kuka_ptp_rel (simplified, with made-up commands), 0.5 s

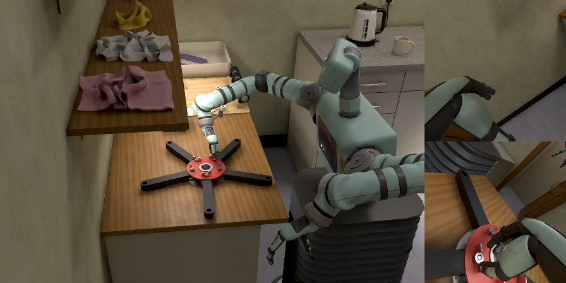R joints 51 76 -48 90 146 -89 -58, 458 -319 81, 0 0 -100, -17 98 0, 21, tips 13 22 105, 20 56 105, 5 56 105. L joints 63 142 -57 125 -82 51 -172, 361 469 311, 0 0 -100, -98 -18 0, 81, tips 13 10 103, 18 -89 104, 3 -90 105. Torso joints 212. Base. Camera 629 1224 1123, -9 -84 -54, -99 11 0

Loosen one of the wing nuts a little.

R: PTP_REL {A1 -1.69, A2 -0.81, A3 0.31, A4 -0.26, A5 -1.79, A6 1.78, A7 -1.83}
